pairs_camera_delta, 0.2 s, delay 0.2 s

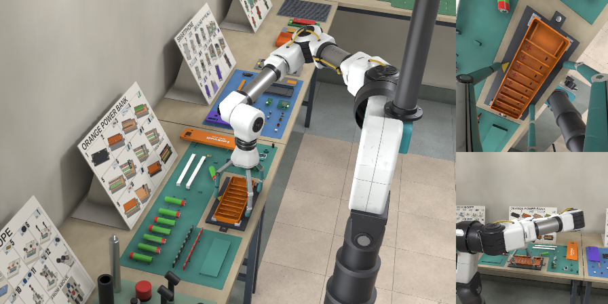R 42 152 1979, -6 84 54, 96 19 -19, 141, tips 0 -82 199, 73 40 197, -57 33 199. Base. Camera 1227, 6 -83 -55

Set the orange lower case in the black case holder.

position x=-4 y=+0 z=+0 rotation rx=+0.0 ry=+0.0 rz=+0.1 grip=-15 thumb thumb_x=+0 thumb_y=+10 thumb_z=+0 index index_x=-14 index_y=-5 index_z=+2 middle middle_x=-2 middle_y=+1 middle_z=+0 | base forward=+0 left=+0 turn_left=+0.0
